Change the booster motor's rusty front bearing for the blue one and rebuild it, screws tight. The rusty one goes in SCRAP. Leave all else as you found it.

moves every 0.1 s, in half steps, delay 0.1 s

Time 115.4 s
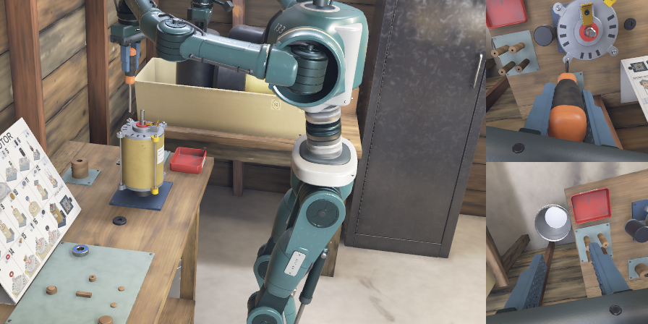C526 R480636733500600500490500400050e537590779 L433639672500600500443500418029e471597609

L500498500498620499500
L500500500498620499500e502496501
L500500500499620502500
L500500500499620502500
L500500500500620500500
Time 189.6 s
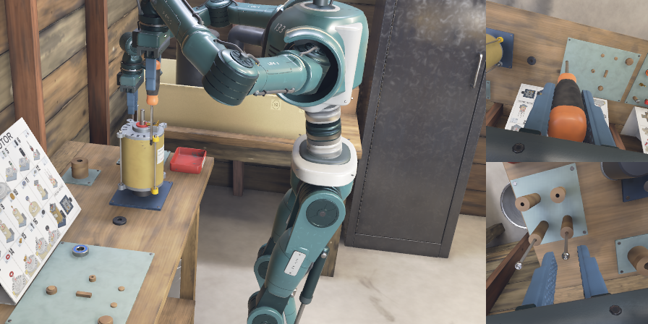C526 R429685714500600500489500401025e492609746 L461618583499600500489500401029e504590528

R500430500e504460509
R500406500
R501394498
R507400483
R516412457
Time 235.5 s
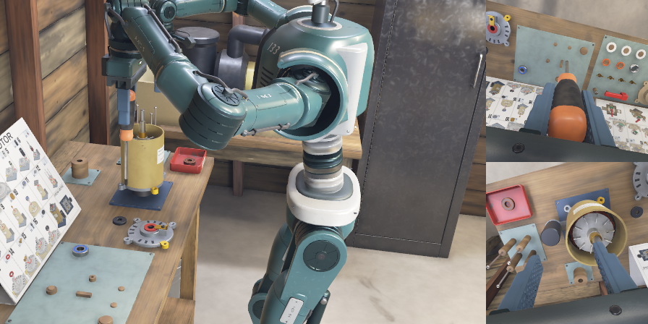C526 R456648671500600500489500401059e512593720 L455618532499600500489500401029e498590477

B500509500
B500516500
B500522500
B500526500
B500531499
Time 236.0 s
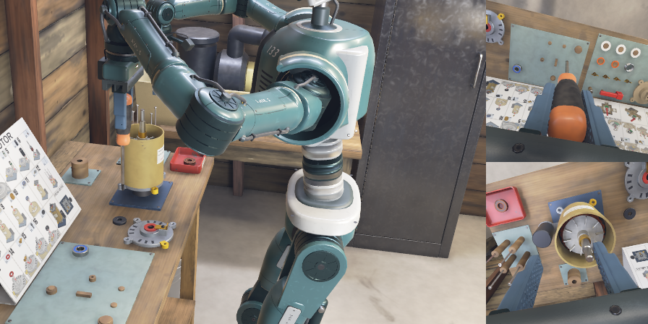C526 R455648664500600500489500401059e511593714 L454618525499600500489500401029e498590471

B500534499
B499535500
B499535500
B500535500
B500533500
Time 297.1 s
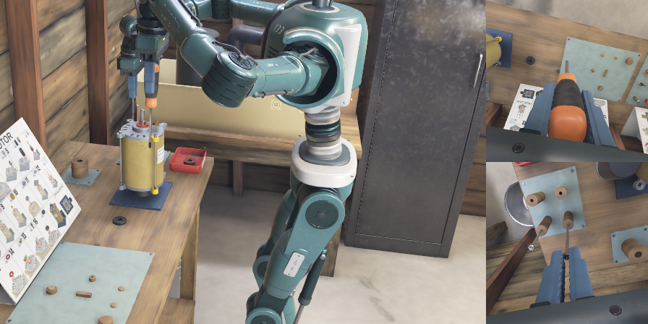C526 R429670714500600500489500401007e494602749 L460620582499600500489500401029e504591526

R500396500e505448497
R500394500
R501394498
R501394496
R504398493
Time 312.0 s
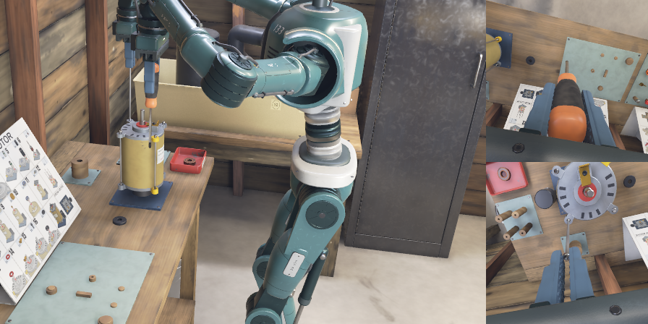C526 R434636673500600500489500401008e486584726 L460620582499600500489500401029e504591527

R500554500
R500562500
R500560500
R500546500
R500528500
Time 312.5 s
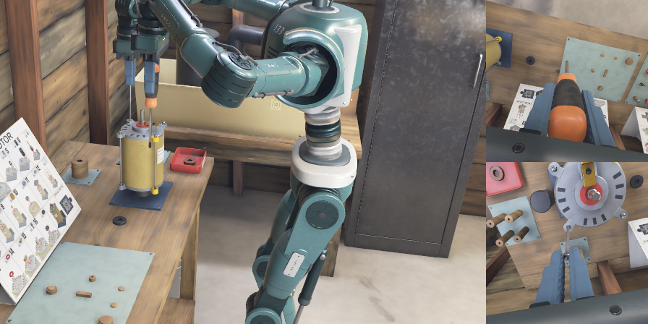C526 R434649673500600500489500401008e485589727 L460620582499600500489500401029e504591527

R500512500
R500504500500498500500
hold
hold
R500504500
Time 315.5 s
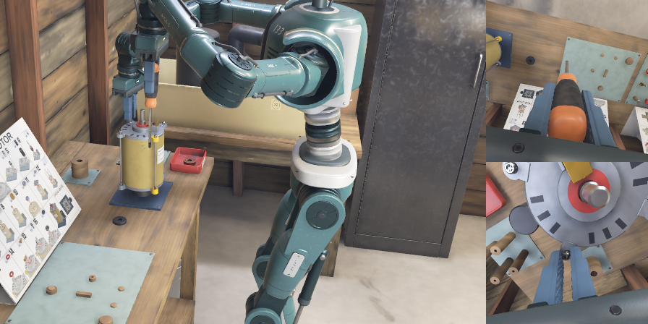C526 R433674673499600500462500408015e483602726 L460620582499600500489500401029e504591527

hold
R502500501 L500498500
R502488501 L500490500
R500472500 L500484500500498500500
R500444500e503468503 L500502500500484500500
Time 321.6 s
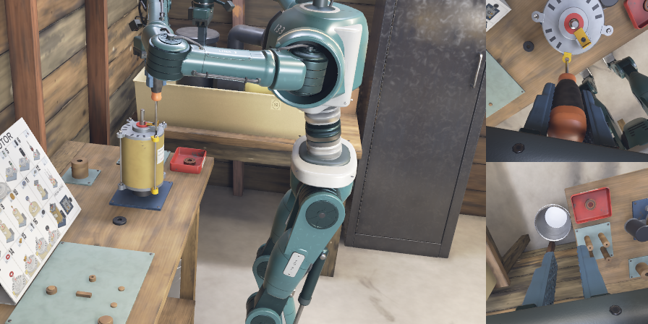C526 R480636734500600500489500401025e538592779 L455640645501600499581499559029e470597574

L498502501
L498494501500492500500
L498490501500452500500
L500490500500406500500
L501492498500384500500
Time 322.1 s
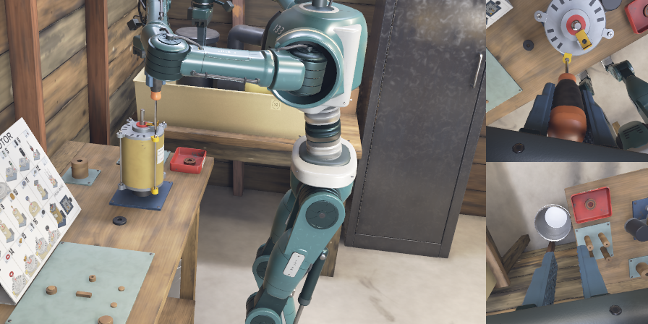C526 R480636734500600500489500401025e538592779 L455639646501600500572499569029e470597574

L501494498500380500500e503486497
L501494498500380500500
L500494500500378500500
L500494500502378501500
L502496501502378501500e502484499
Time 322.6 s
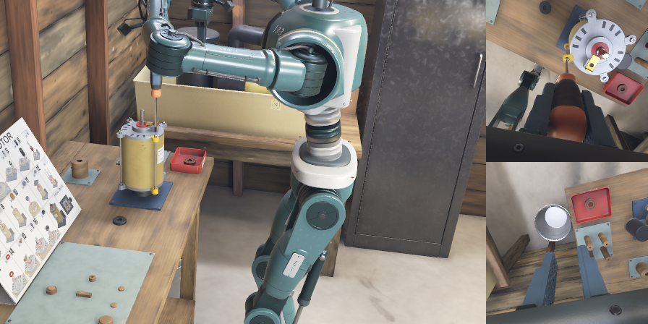C526 R480636734500600500489500401025e538592779 L455637645501600500473500596029e470594573

L502496501500378500500
L502494501501378498500
L502496501501378498500
L501496498500378500500e504484495
L500494500500378500500
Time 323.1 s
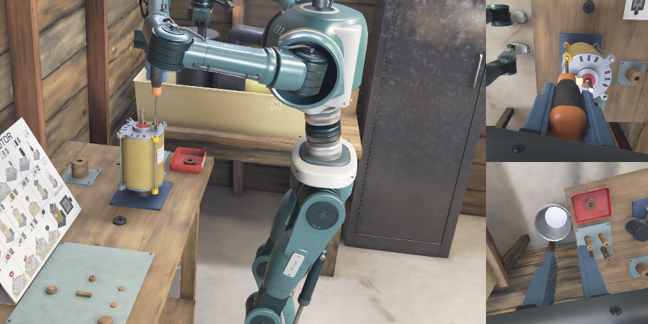C526 R480636734500600500489500401025e538592779 L455636645500600501402500518029e471591573

L502494501502378501500
L502496501502378501500e504482499
L500496500500380500500
L499494502501378498500
L501496502502378499500e506478502
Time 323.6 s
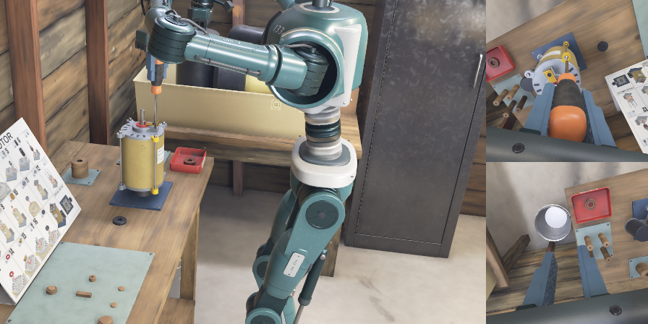C526 R480636734500600500489500401025e538592779 L455634645499600500439499421029e472586573

L500498500502378501500
L500500500500378500500
L500500500500378500500
L500500500500378500500e506480502
L500500500502378501500
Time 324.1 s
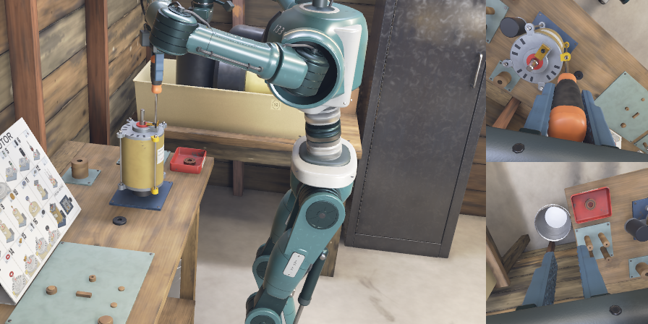C526 R480636734500600500489500401025e538592779 L455634646500600499544499410029e473582573

L500500500502386501500
L500500500500428500500
L500500500500472500500
hold
hold
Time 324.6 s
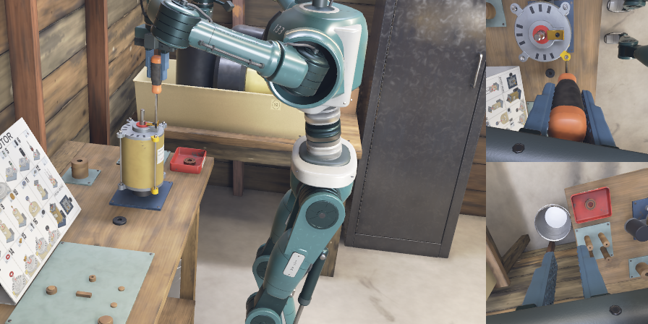C526 R480636734500600500489500401025e538592779 L455634646500600499594500466029e474579573

L498512499500500500500
L498526501
L498528501
L500522500
L500516500
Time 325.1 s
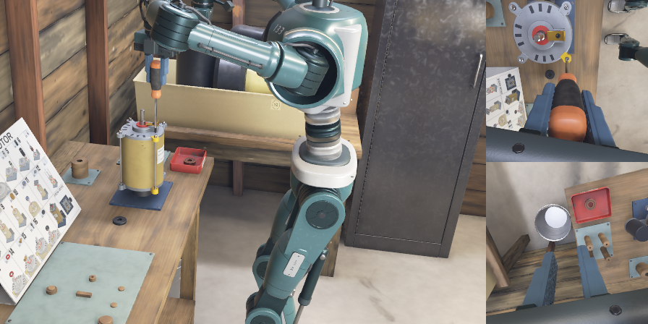C526 R480636734500600500489500401025e538592779 L455638646500600499594500467029e473581574

L500514500500508500500
L501510498500548500500e498506499
L501510498500594500500e498508499
L499510498498618499500
L498510499498622499500
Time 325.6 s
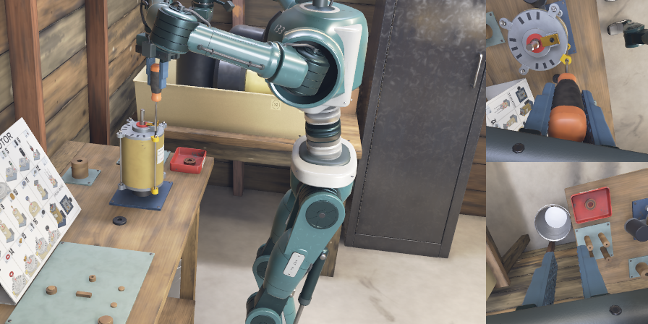C526 R480636734500600500489500401025e538592779 L455640646500600500578500437029e473582573

L499510498498622499500
L499510498500624500500e497516495
L499510498500624500500
L498508499499622502500
L498508499499622502500
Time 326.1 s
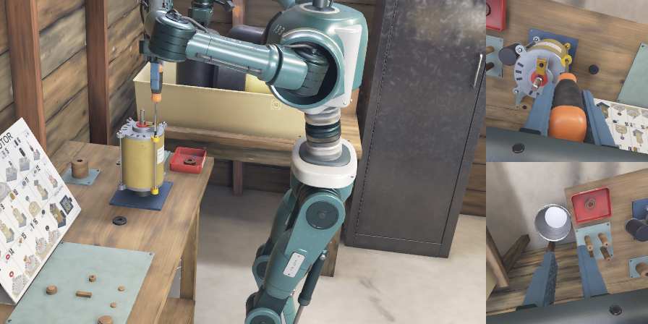C526 R480636733500600500489500401025e538592779 L455640646500600500479500402029e472587572

L498508499499622502500e497516497
L498508499499624502500e498510499
L498508499499624502500e498512499
L496508499500624500500e498512501
L496508501500624500500
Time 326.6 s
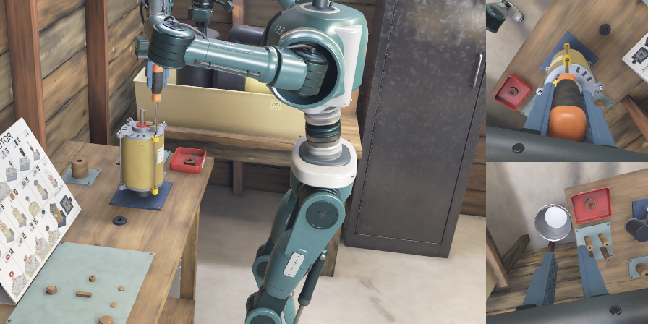C526 R480636733500600500489500401025e538592779 L455640645499600501403500475029e471590572

L498508501499622502500
L498508501499624502500
L498508501499624502500e498512501
L498508501500624500500e499510498
L498508501500624500500e498512499
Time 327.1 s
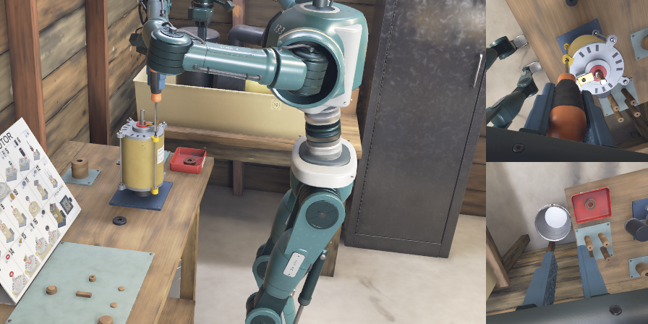C526 R480636734500600500489500401025e538592779 L455640645501600501435500576029e471593572

L498508501499622502500e498514499
L499508502499622502500e499510504
L500508500499622502500e499508504
L500508500500622500500e498512499
L498508499500616500500e498512499
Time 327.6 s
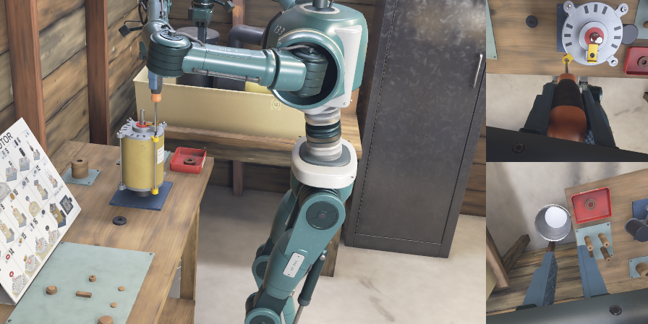C526 R480636734500600500489500401025e538592779 L455640646501600500539500592029e470595573

L498508499500576500500
hold
hold
hold
L500496500
L500488500500492500500
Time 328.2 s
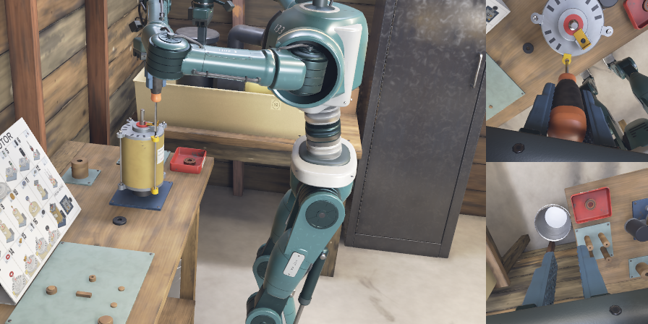C526 R480636734500600500489500401025e538592779 L455640646501600500581499558029e470596573

L500486500500452500500
L500492500500408500500
L500498500500386500500e502486499
L498500499500382500500
L499500498500382500500
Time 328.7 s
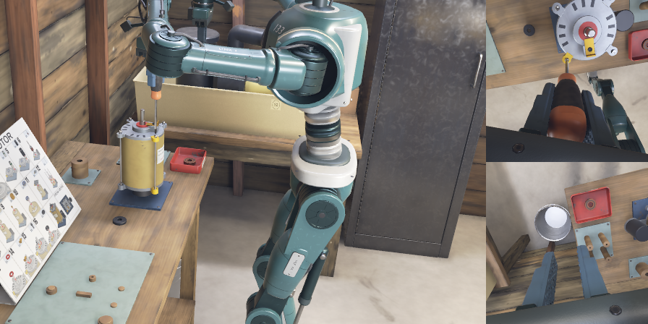C526 R480636734500600500489500401025e538592779 L455639646501600500539500592029e470595573

L501500498500380500500
L502500499500380500500e503484497
L502500501502380501500
L500498500502380501500
L500500500501382498500
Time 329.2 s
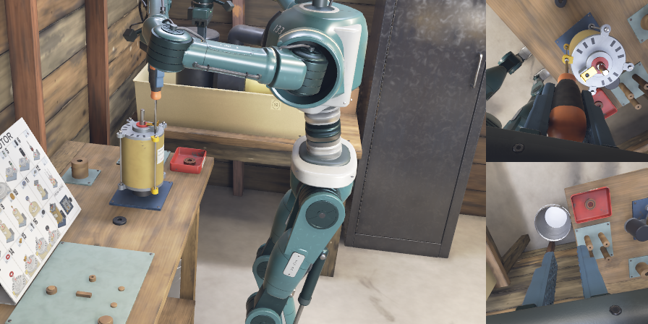C526 R480636734500600500489500401025e538592779 L455639645500600501437500577029e471592572

L500500500501382498500e503488497
L502500501500380500500
L502498499500380500500
L502500501500380500500e504482501
L500500500502380501500
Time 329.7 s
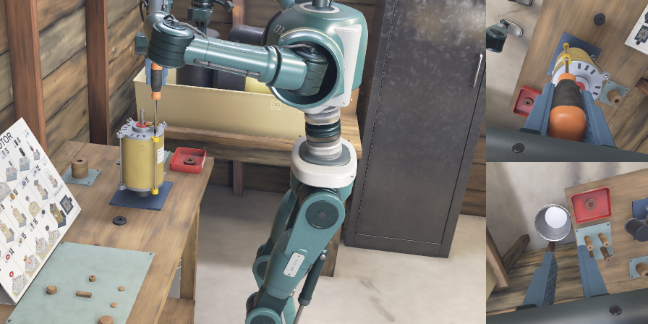C526 R480636734500600500489500401025e538592779 L455639645499600500402500480029e471589572

L499500502502380501500
L502500501502380499500e503484503
L502502501501380498500
L500502500500380500500
L499502502500380500500
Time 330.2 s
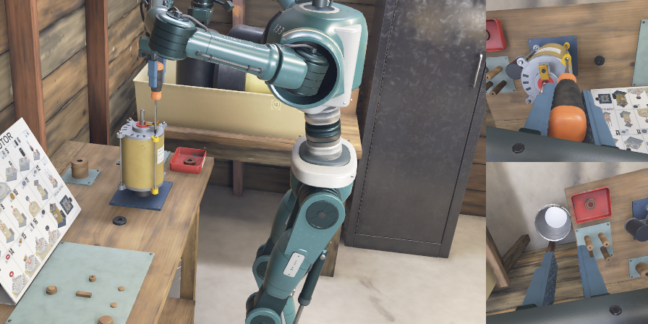C526 R480636734500600500489500401025e538592779 L455639645499600500472500404029e472585572

L499502502502380501500e505480505
L500502500502388501500
L500506500500428500500
L500514500501482498500
L500512500500544500500
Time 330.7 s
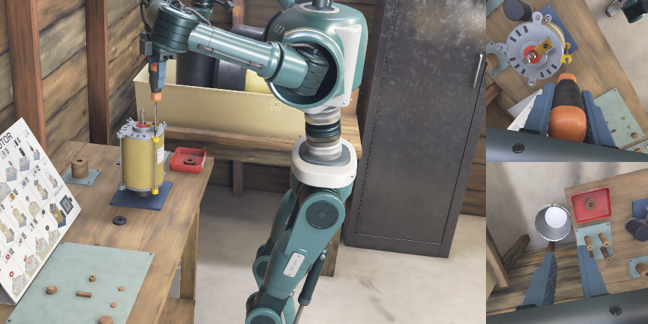C526 R480636734500600500489500401025e538592779 L455640646499600499562500422029e473581573

L501508498500592500500
L499508498500616500500e497514497
L499508498498620499500
L499508498499620502500
L499508498499622502500
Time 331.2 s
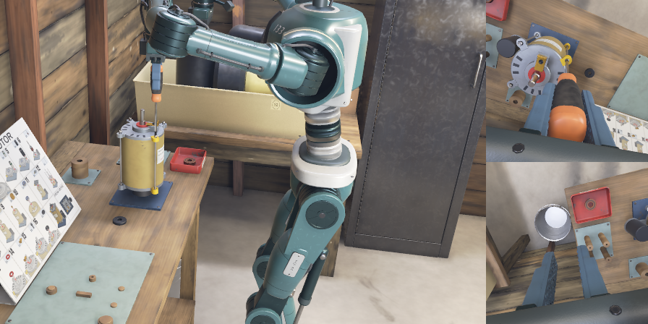C526 R480636734500600500489500401025e538592779 L455640646500600500493500400029e472584573

L498508499500622500500e496516499
L498508499498622501500e498510501
L498508499499622502500e498512501
L498508499499622502500
L496508499500622500500
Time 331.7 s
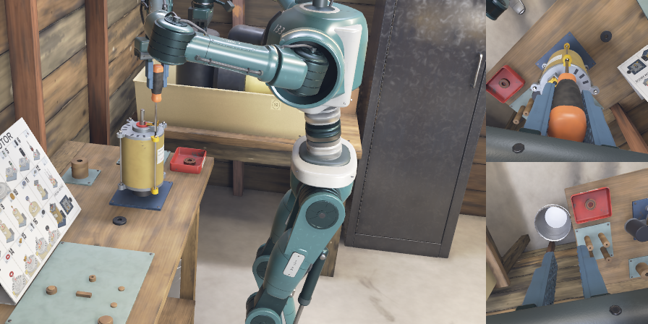C526 R480636734500600500489500401025e538592779 L455640645500600501408500460029e472588572

L496508499500622500500
L498508499499622502500e498510499
L498508501499622502500
L498508501499622502500
L498506501500622500500
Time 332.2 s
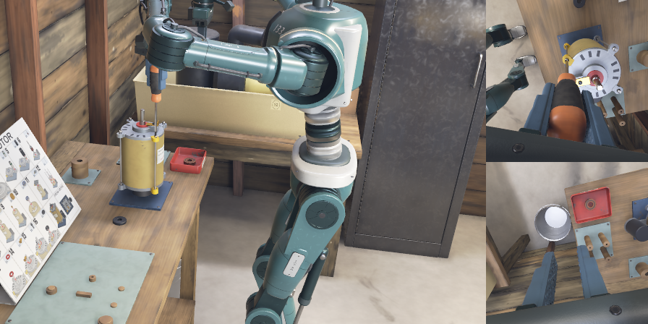C526 R480636734499600500489500401025e538592779 L455640645500600501422500563029e471591572

L498506499500622500500e498512501
L500506500499622502500
L499506502499622502500
L499506502499622502500e498508506
L498506501500622500500
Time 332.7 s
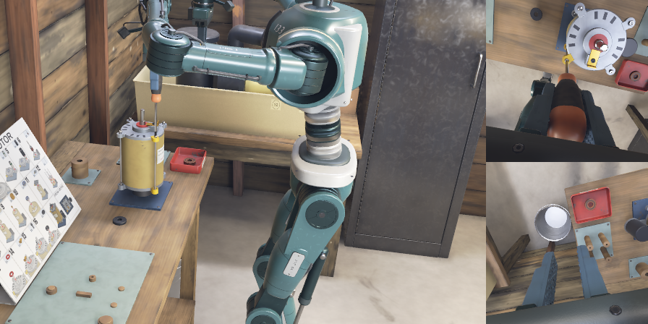C526 R480636734500600500489500401025e538592779 L455640646501600500519500598029e470595573

L500506500500614500500
L500506500500574500500
hold
hold
L498506499500502500500
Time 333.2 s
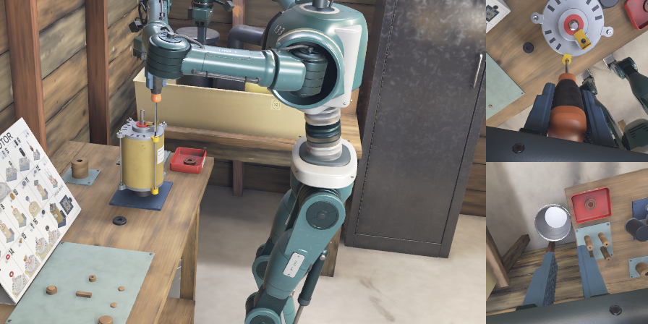C526 R480636734500600500489500401025e538592779 L455641646501600500581500559029e470596574

hold
hold
L500496500
L500488500500494500500
L500486500500454500500e502480499
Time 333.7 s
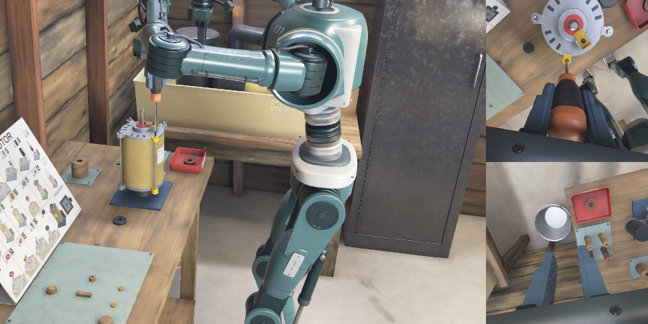C526 R480636734500600500489500401025e538592779 L455640646501600500581499559029e470596574

L501492498500408500500
L499498498500384500500
L501500498500382500500
L500500500500380500500e502486499
L500500500500380500500
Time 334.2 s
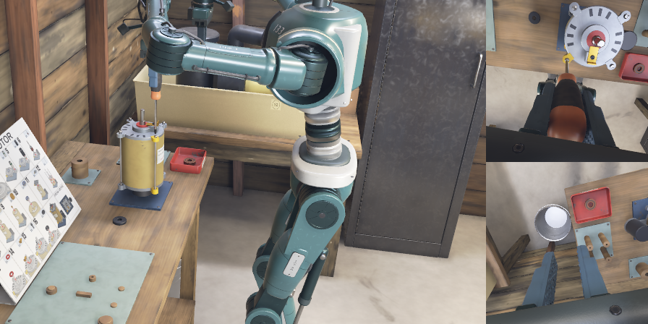C526 R480636734500600500489500401025e538592779 L455639645501600500508500600029e471593573

L501498498500382500500
L501500498500380500500
L500500500500380500500e503486497
L502500501500380500500
L502498501500382500500
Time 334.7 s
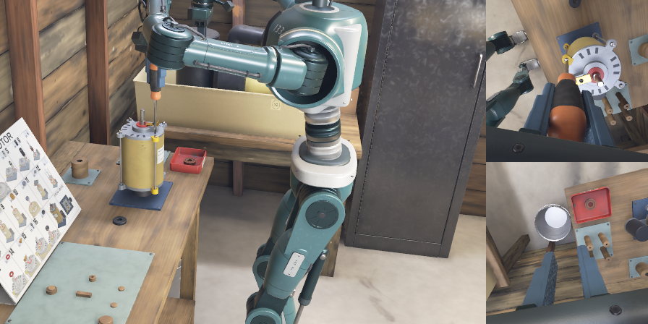C526 R480636734500600500489500401025e538592779 L454639645500600501415500553029e471590572

L502500501502382501500e504484499
L500500500502380501500
L501500498500380500500
L502500501501380498500
L501500502501380498500e503482503
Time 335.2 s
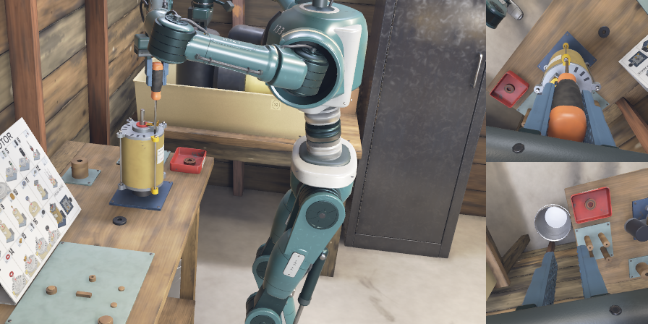C526 R480636734500600500489500401025e538592779 L455639645499600500413499450029e472587572

L501500502500380500500
L500500500500380500500
L500502500502382501500e504486499
L500502500502380501500
L500502500500380500500e505480504
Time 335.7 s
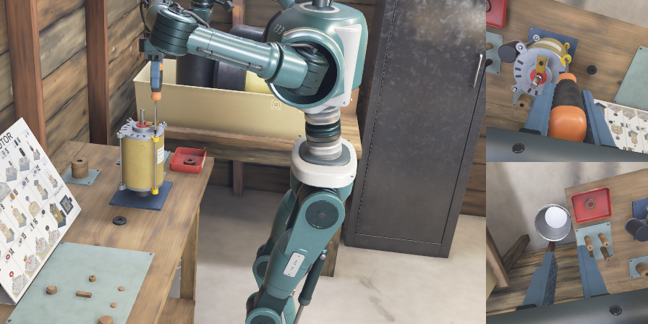C526 R480636734500600500489500401025e538592779 L455639645499600500504500400029e473583573

L499504502500388500500
L499508502500430500500
L500512500500480500500
L501510498500544500500
L501508498500592500500e497514497
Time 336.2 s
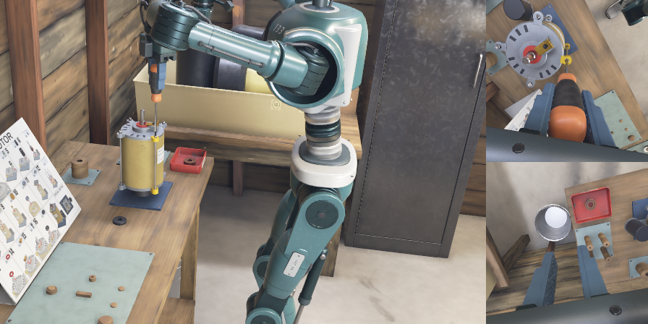C526 R480636734500600500489500401025e538592779 L455640646500600500559500419029e473580574

L499508498500616500500e497516497
L499508498498622499500e495520495
L499508498498620499500e495520496
L499508498499622502500e497516497
L499506498499622502500
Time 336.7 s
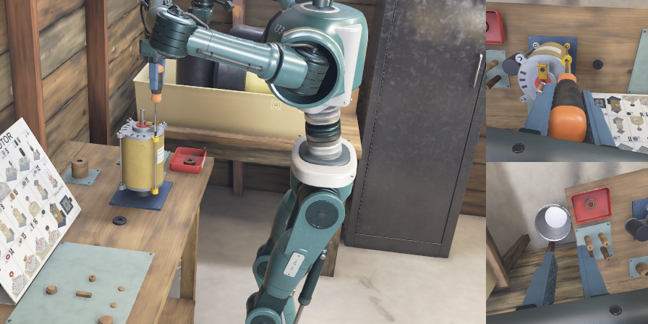C526 R480636734500600500489500401025e538592779 L455640646500600500462500408029e473584573

L498506499499622502500
L498506499498622501500
L498506499499622502500e497516497
L498506499500622500500
L496506499500622500500e498510501
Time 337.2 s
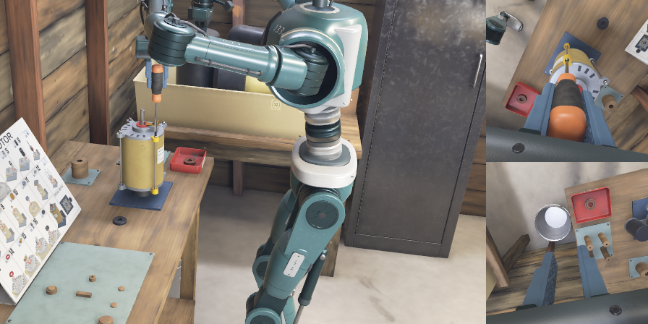C526 R480636734500600500489500401025e538592779 L455641645500600501400500491029e472588572

L498506499499622502500
L498506499499622502500
L498506501499622502500
L498506501500624500500e497512503
L498506501500624500500
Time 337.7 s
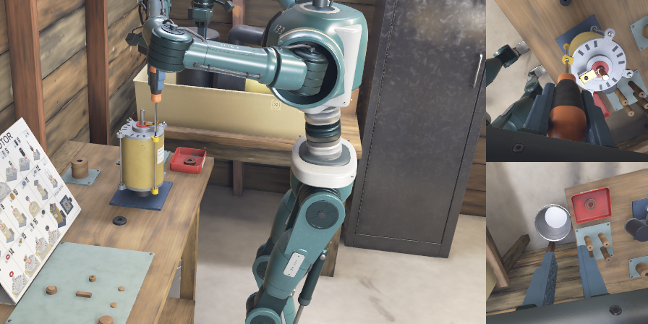C526 R480636734500600500489500401025e538592779 L455641645501600501446500584029e471592572

L499506502499622502500
L499506502499622502500e498512499
L500506500500622500500
L498506499500622500500
L500506500500614500500e499506504
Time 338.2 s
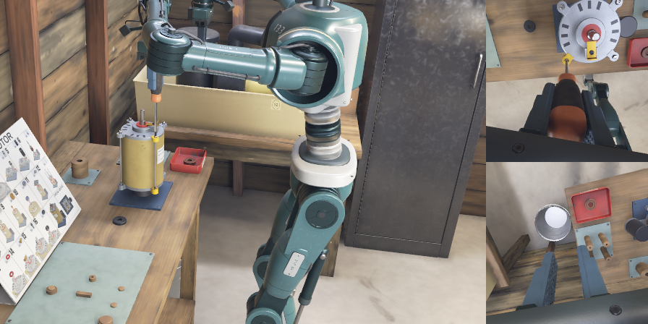C526 R480636734500600500489500401025e538592779 L455641646501600500549500587029e470594573

L500506500500574500500
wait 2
L500506500500502500500
L500504500
L500496500
L500486500500494500500
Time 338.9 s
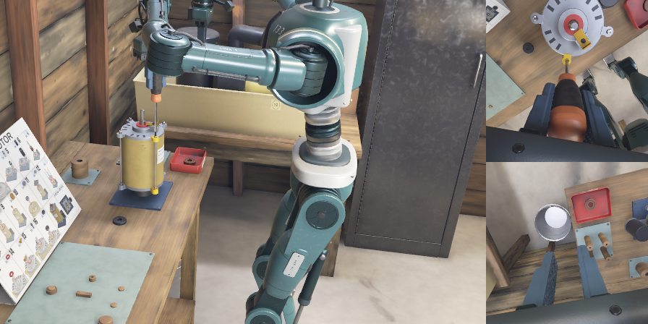C526 R480636734500600500489500401025e538592779 L455641646501600500581499558029e470595573

L500486500500454500500
L500492500500408500500
L499498498500386500500e502488499
L499500498500382500500
L501500498500382500500
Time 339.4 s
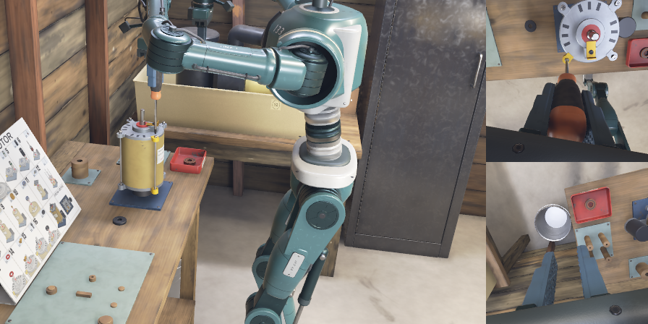C526 R480636734500600500489500401025e538592779 L454639646501600500529500596029e471593573

L501500498500380500500e502486499
L500500500500380500500
L502500501502380501500
L502500499500380500500e503488497
L501500498501382498500
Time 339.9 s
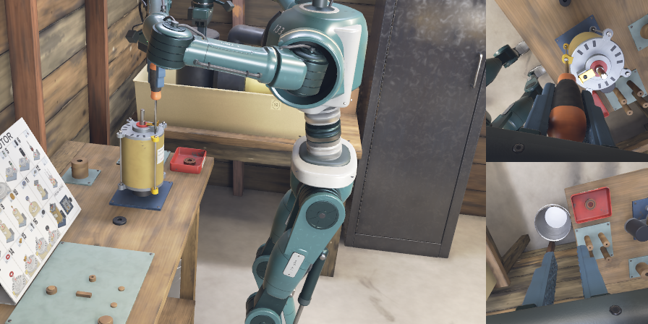C526 R480636734500600500489500401025e538592779 L455639645500600501429499570029e471590572

L500498500501382498500
L500500500500380500500e504482501
L502500501500380500500
L504500501502380501500
L502500501500380500500e504484501
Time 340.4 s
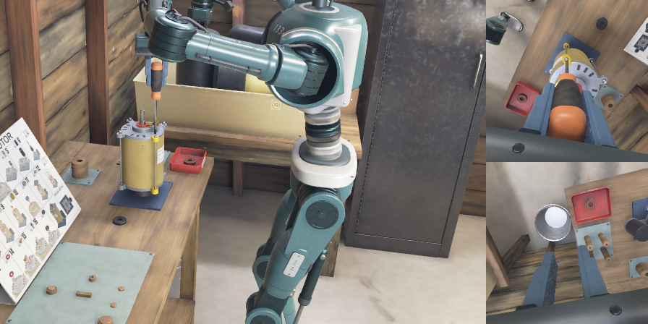C526 R480636734500600500489500401025e538592779 L455639645500600501405500470029e472586572

L500500500500380500500
L499500502500380500500
L501502502502382501500e505482504
L500502500502382501500
L500500500502380501500
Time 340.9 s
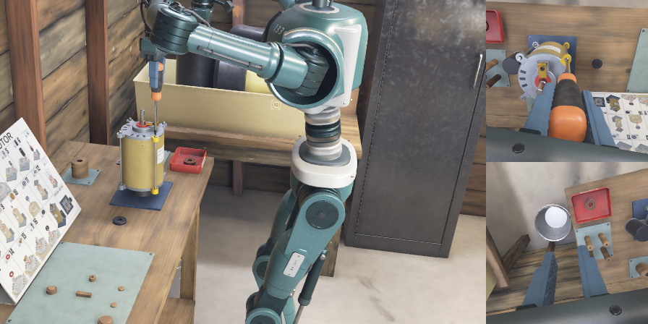C526 R480636734500600500489500401025e538592779 L455639646499600500482500402029e473582573

L500502500501380498500e505480505
L499502502501388498500
L499508502500428500500
L500514500500480500500
L500510500500544500500
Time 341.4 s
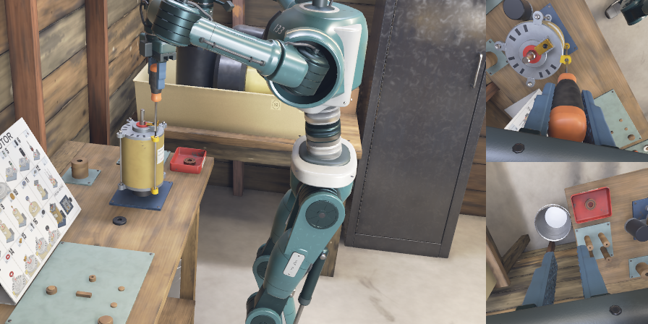C526 R480636734500600500489500401025e538592779 L455640646500600499563500422029e474578574

L501508498500592500500
L501508498500616500500e495518495
L499506498500620500500e497514497
L499506498500622500500
L499506498500622500500
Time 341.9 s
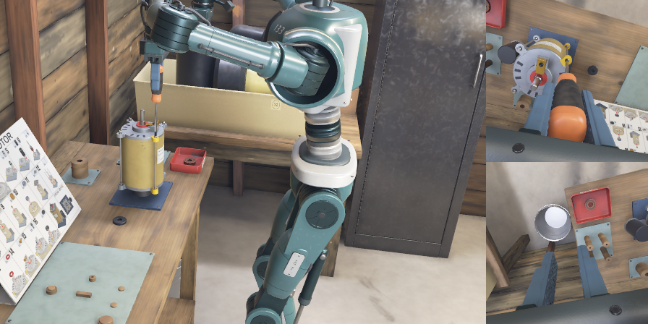C526 R480636734500600500489500401025e538592779 L455641646499600500482500402029e473581573

L499506498499622502500e495520496
L498506499499622502500
L498506499499622502500
L498506499499622502500e498512499
L498506499499620502500
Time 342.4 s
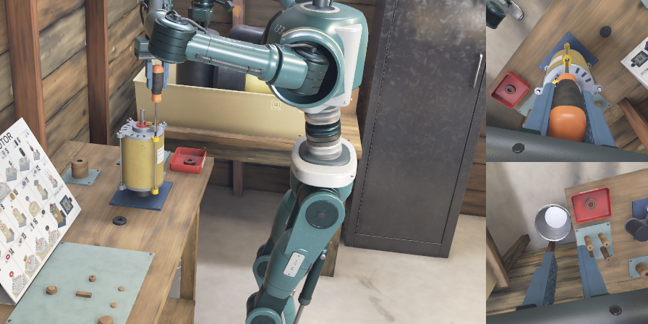C526 R480636734500600500489500401025e538592779 L455641645500600501404500470029e472587572

L498506499499622502500
L496506499500622500500
L496506501500622500500e496516499
L498506501499622502500
L499506502499622502500e498510501
